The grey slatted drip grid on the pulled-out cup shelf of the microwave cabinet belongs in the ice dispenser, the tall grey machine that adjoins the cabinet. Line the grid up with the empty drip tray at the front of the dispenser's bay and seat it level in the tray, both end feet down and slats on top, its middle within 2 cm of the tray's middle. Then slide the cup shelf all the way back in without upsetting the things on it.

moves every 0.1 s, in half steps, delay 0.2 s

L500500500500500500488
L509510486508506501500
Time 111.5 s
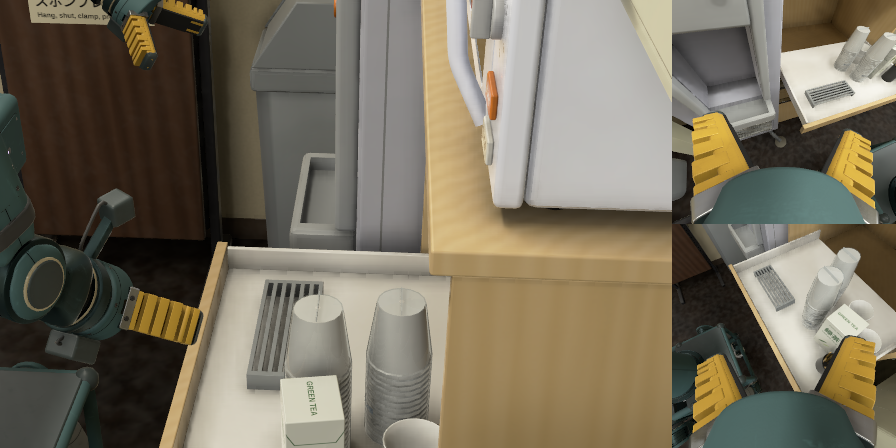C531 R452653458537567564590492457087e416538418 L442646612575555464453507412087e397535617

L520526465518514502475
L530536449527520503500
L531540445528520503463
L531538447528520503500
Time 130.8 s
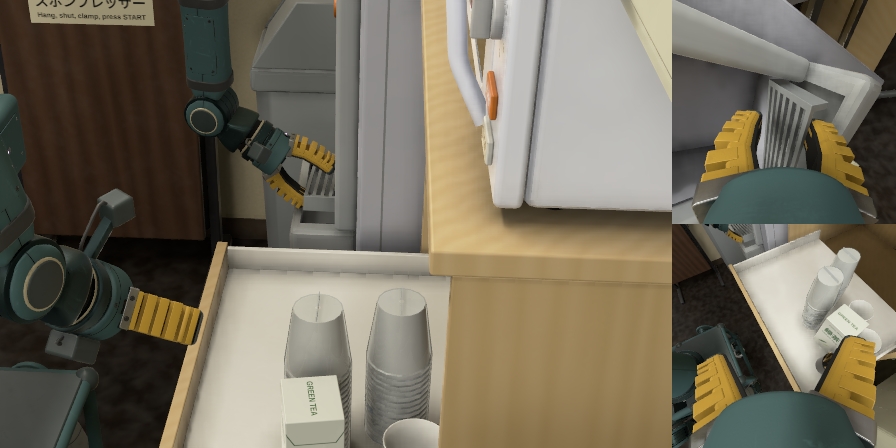C531 R452653458537567564590492457087e416538418 L490704617579560486439579491047e445592608

L477496501
L466484495
L456474493
L448468491
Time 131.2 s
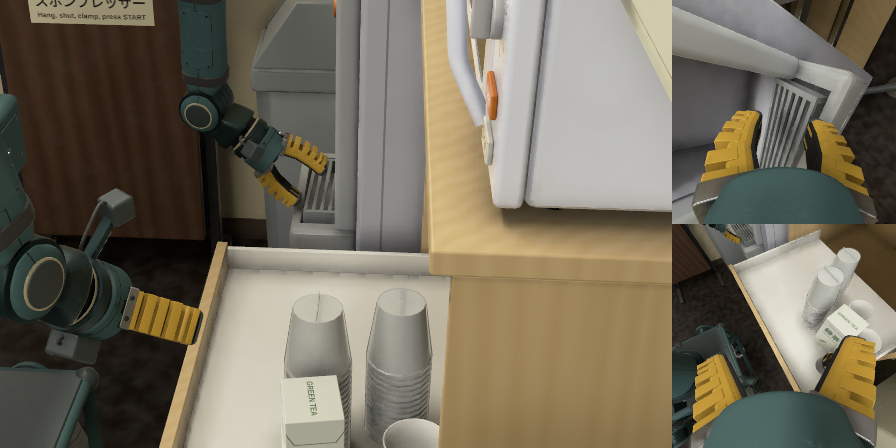C531 R452653458537567564590492457087e416538418 L484702617578561486438578491047e444590609

L455470491
L473482493
hold
hold
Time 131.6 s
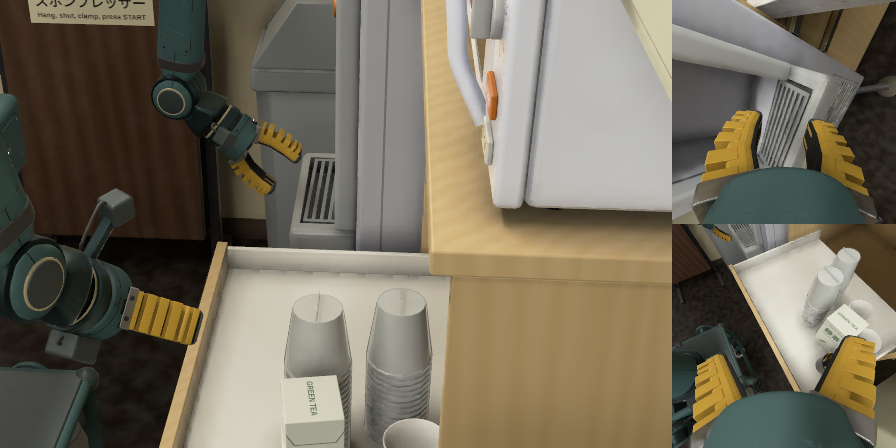C531 R452653458537567564590492457087e416538418 L477697615578561486438578491047e442584611

hold
hold
L472500463504502512489
L444498428509502522478e522468459
L433496412510502527500e529464446
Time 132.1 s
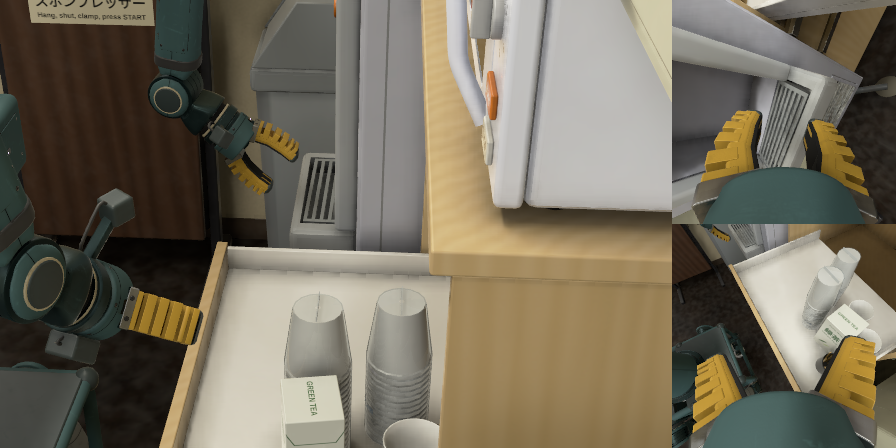C531 R452653459537567564590492457087e416538418 L473697610575565487434575493046e442582610

L432498414509502528472e531468441
L434500414509502528500e529476438
L432500414509502528491e531480432
L433504412509502528500e531492426
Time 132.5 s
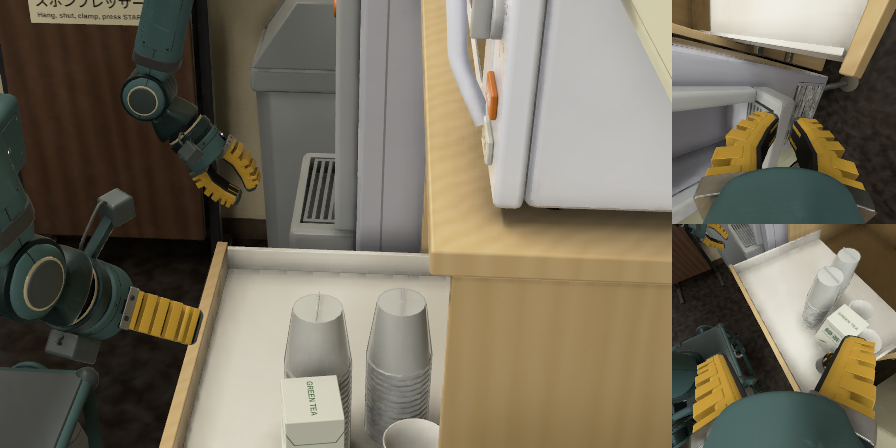C531 R452653459537567564590492457087e416538418 L459697592560579491420560499011e448576598

L439510418508502526495e532504424
L447526419507502523500e533524420
L457538420506502519500e534540419
L466552425505502516500e530554424
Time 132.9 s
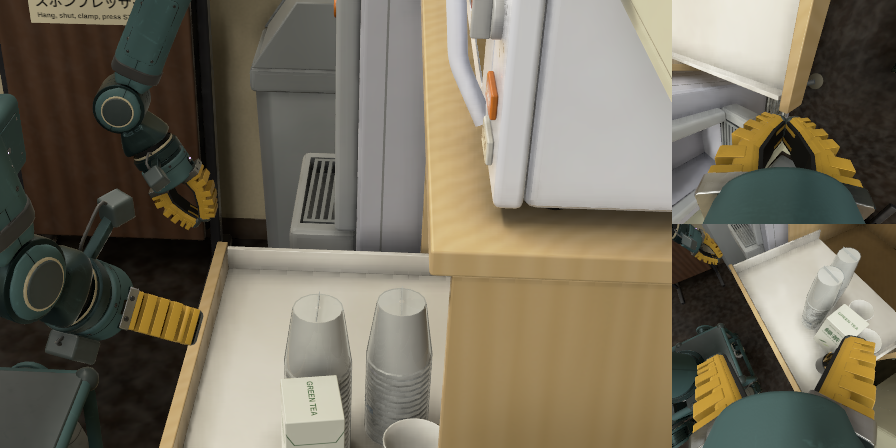C531 R452653458537567564590492457087e416538418 L448699577547588495412547503000e455577582

L473560430506502515500e526560422
L491558440505500510500e517556436
L509548455502500507500e510538453
L524534472e504522470
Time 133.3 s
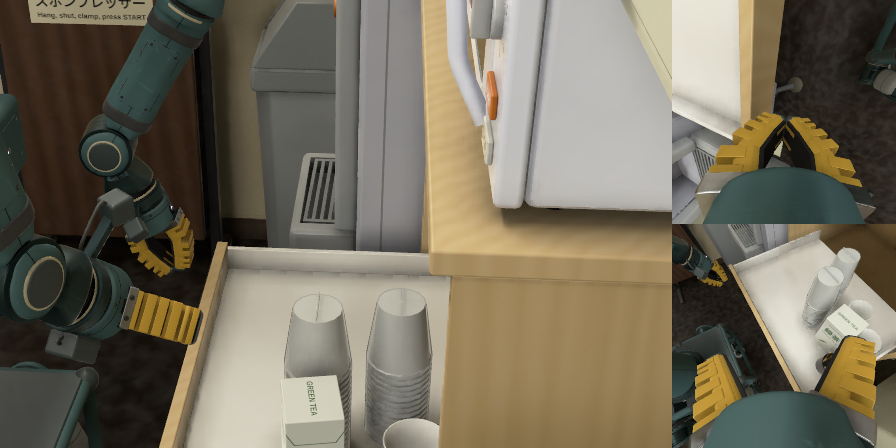C531 R452653458537567564590492457087e416538418 L443711562537593498407537505000e461589566

L535520484e502504482
L542508493501500498500
L548502495499500496500
L563498496500500494500
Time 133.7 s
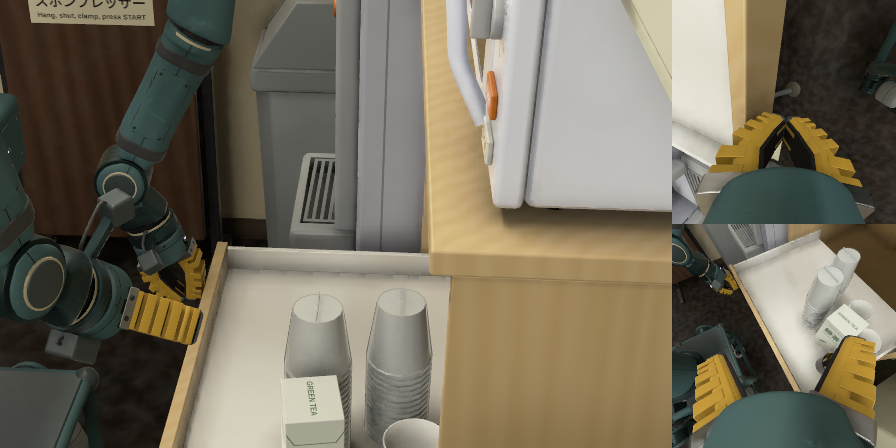C531 R452653458537567564590492457087e416538418 L450716558536593498407537505000e461591562

L575498496498500493500
L589498494499500491500e499486491
L597498495499500489500
L599496493499500489500
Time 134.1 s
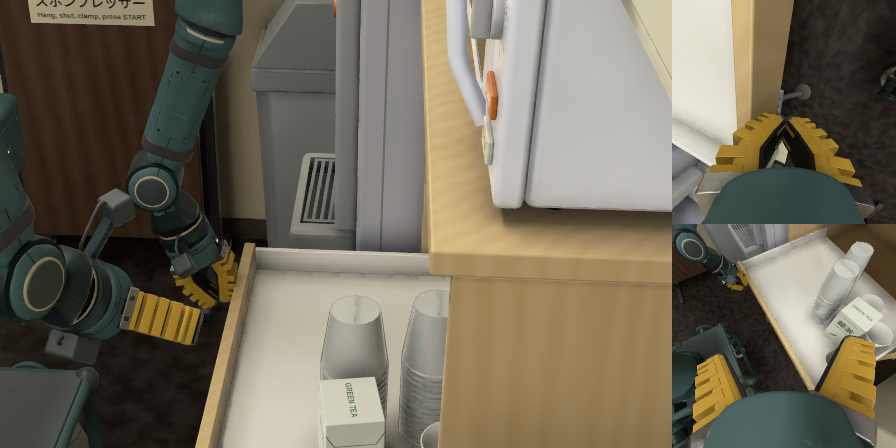C531 R452653458537567564590492457087e416538418 L463716557540592498409540505000e461589561

L599496493499500489500
L599496493499500489500
L599498495499500489500
L597498495499500489500e501510490
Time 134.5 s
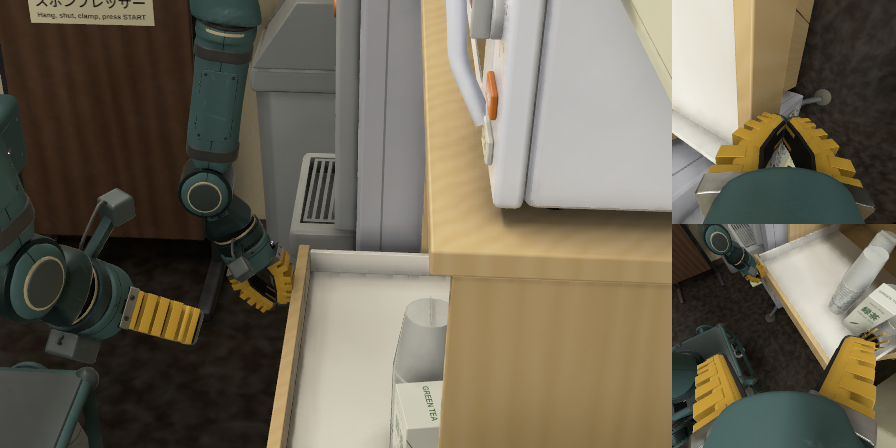C531 R452653458537567564590492457087e415538418 L484716556547588497412547505000e461588560

L594498496499500489500
L588498496
L580498495499500496500
L566498497
